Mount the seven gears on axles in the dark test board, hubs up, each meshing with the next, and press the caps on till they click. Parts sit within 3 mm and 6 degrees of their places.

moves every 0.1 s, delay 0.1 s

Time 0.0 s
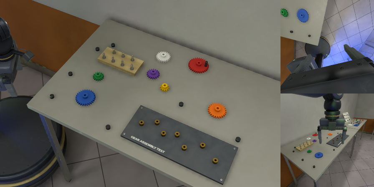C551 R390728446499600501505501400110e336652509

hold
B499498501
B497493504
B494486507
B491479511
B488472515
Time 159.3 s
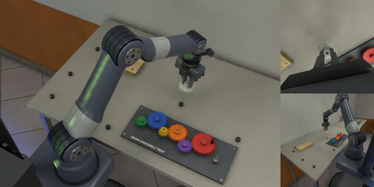C551 R547767465500600501566501425021e484669425

R516497448499504500500
R516497447499504500500
R516498447500504500500
R515499448500504499500
R516501448499504499500
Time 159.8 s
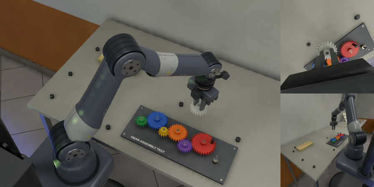C551 R554766440500600501561501420021e486665413

R516502447499504500500
R516504447500504500500
R515505449500504500500
R514507452499504500500
R513510458499504500500
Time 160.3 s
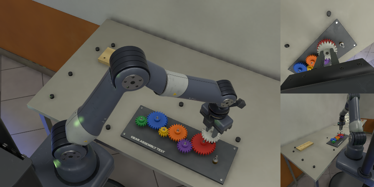C551 R563769410500600500554501416021e490667402

R510512466
R507513475500502499500
R504511486
R501508493
R500505498499500500500
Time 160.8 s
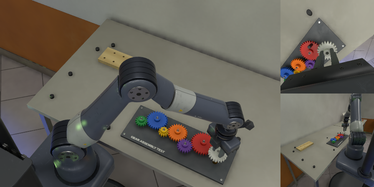C551 R566775400500600500552500414021e495670397

hold
R500500500
hold
R499500500
hold
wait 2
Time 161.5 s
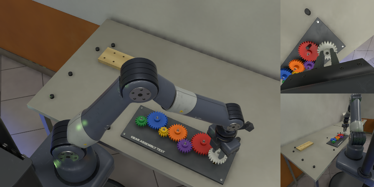C551 R566776400500600500552500414021e495670397

R499499501
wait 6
R499501500
R499502500
R499504500
R500506500
R500507500
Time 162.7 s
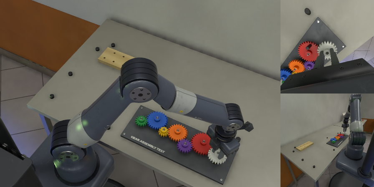C551 R565778400500600500552500414021e496671397

R500506500
R499506500
R499507500
R499507500
R500506500
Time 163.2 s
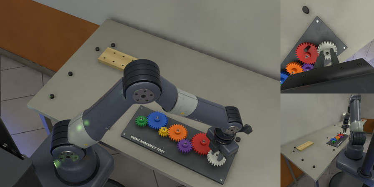C551 R565782400500600500552500414021e498672397

R500505500
R499505500
R499504500
R500503500
hold
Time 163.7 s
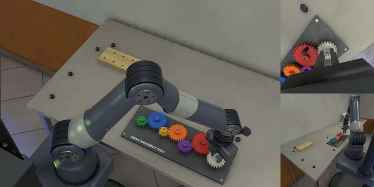C551 R565785400500600500552500414021e499673397

hold
R499501500500500500511
hold
hold
R500499500
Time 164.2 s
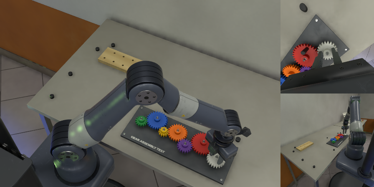C551 R565785400500600500552500414032e499673397

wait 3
R499496500
R499491500
R499485500
R501481502
R508482509500499500500
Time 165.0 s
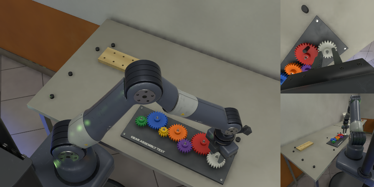C551 R566779400500600500552500414032e497671397

R516486517500498500500
R525494524500497500500
R531500529500496500500
R532506531500496500500
R531509531500496500500
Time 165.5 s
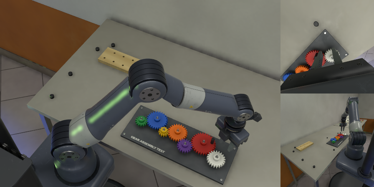C551 R580777413500600500557500418032e505680403

R527513527501496500500
R523517523501497499500
R517518517500498499500
R511517511
R506513505
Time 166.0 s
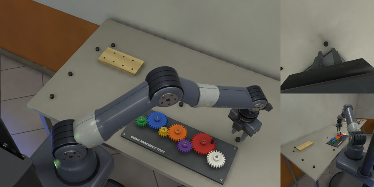C551 R591785424499600500560500420032e515694409

R502509502
R499504500
R499502500
hold
hold
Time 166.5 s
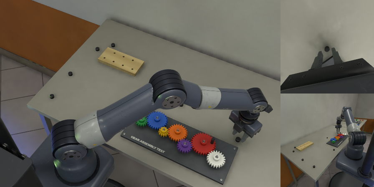C551 R592789425500600500560500420032e516696410

hold
R499502500
R500506501
R500510501
R500511500500499500494
R499509500
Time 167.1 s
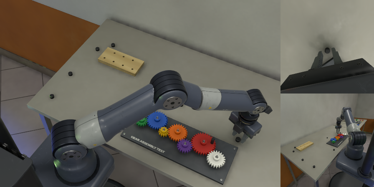C551 R593793425500600500561500421029e517698410

R499505500
hold
hold
R499499499500500500474
hold
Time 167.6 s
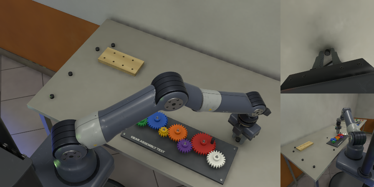C551 R592794425500600500561500421018e518699410

hold
hold
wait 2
R499495500
R499490500
R497483498
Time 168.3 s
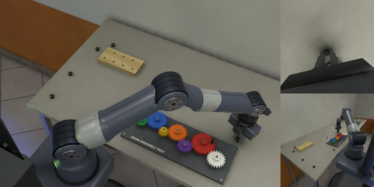C551 R592792425500600500561500421018e517698410

R493477494
R485472486
R476470477
R469474470
R465480467
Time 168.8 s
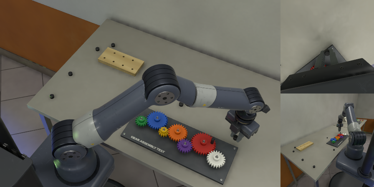C551 R583779416500600500561500421018e508682405

R467488468
R469493470
R474498476
R479502481
R486505488500500500500
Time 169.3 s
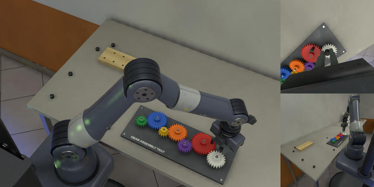C551 R567776401500600500561500421018e497671398

R492505493
R496504497
hold
hold
R500500500
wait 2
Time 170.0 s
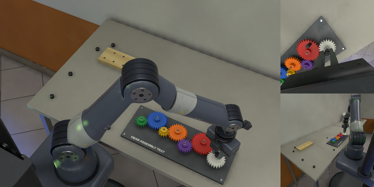C551 R565778400500600500561500421018e496671397

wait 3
R500501500
R500502500
R500504500
R499505500
R499505500
